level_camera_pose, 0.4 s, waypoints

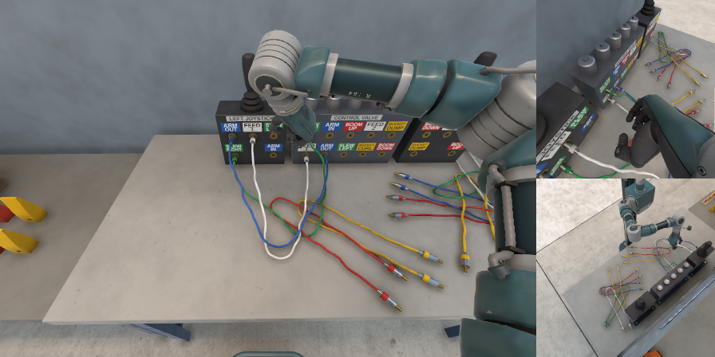R 42 314 440, -34 87 36, 94 31 15, 12, tips 17 28 106, 17 67 108, 6 43 74, -10 40 66, -22 39 60. Base. Head 0 47. Camera 521, 0 73 68, 100 0 0
R511578360466587536594531515012t500500500i500500500m500500500r500500500l500500500 B500500500 E500500

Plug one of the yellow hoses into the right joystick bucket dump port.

R551582350467589531591522534012m500500501
